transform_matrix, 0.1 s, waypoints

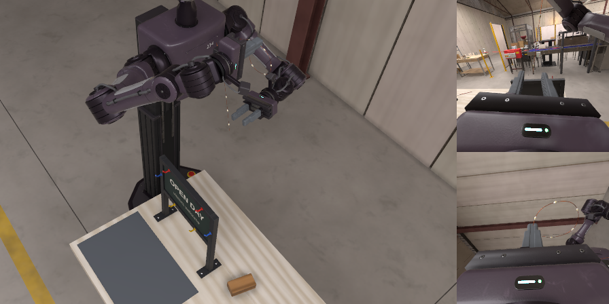R 492 -186 821, 0 100 0, 0 0 -100, 0. L 442 -139 480, -1 -100 0, -98 1 -21, 35. Camera 1046 -976 1516, -39 52 -76, 73 67 8
right matrix: 1.000 0.002 -0.001 0.492 0.001 0.004 1.000 -0.186 0.002 -1.000 0.004 0.821; gripper: 0.000
left matrix: -0.213 -0.977 -0.006 0.442 0.001 0.006 -1.000 -0.139 0.977 -0.213 0.000 0.480; gripper: 0.035

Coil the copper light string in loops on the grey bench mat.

right matrix: 1.000 0.002 -0.001 0.493 0.001 0.005 1.000 -0.186 0.002 -1.000 0.005 0.820
left matrix: -0.216 -0.976 -0.005 0.441 -0.005 0.006 -1.000 -0.138 0.976 -0.216 -0.006 0.475
